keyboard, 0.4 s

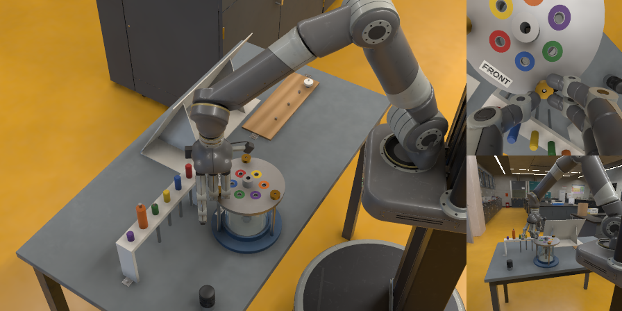R -50 1228 1048, -1 100 0, 8 0 -100, 9, tips 0 -18 175, 30 11 177, 0 14 177, -30 95 176. Base. Camera 1431, 0 73 69, 100 0 0

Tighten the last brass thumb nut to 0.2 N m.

> w4 e19 x9
